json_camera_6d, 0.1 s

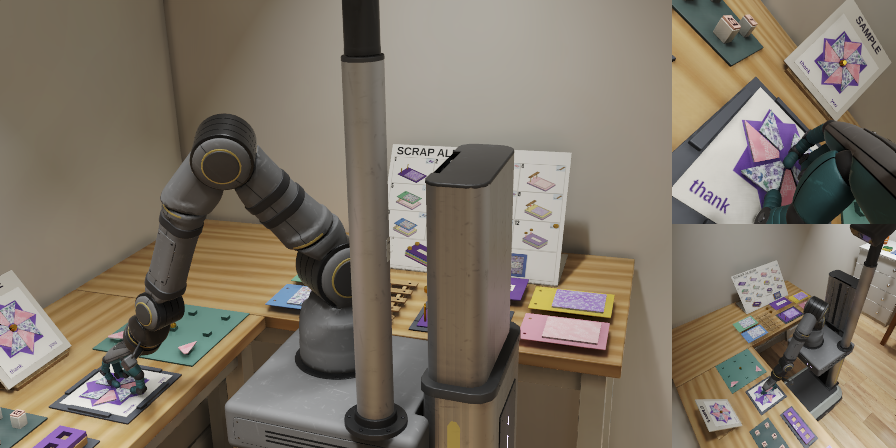R -371 295 1407, 7 91 40, -86 -15 49, 17, tips 14 19 91, 15 58 92, 5 38 54. Base. Camera 734, -5 -94 -34
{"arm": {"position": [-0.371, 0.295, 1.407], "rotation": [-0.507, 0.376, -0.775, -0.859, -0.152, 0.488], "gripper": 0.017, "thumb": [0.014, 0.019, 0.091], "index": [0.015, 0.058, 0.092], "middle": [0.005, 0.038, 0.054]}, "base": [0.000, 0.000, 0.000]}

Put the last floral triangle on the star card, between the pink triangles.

{"arm": {"position": [-0.371, 0.297, 1.408], "rotation": [-0.505, 0.377, -0.776, -0.860, -0.153, 0.486], "gripper": 0.002, "thumb": [0.014, 0.020, 0.089], "index": [0.015, 0.054, 0.090], "middle": [0.005, 0.038, 0.054]}, "base": [0.000, 0.000, 0.000]}
